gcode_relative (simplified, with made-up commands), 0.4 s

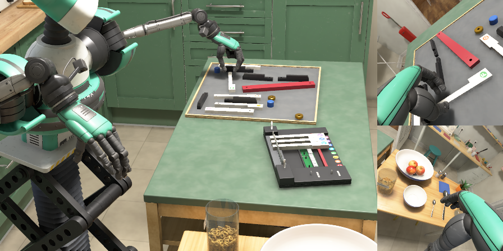R 402 -331 269, 1 0 -100, 100 1 1, 96, tips 15 -12 123, 21 106 124, 4 106 125, -13 107 122, -28 104 102. L 226 713 52, 1 0 -100, -91 -41 -1, 22, tips 15 -29 125, 23 -65 125, 6 -65 126, -10 -40 66, -22 -40 59. Base. Camera 1086 -1215 915, -42 78 -46, 89 45 -4

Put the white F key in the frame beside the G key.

T2 G91 G1 X-0.2 Y0.7 Z-1.8 A0.1 B0.1 C-0.1 S21.2
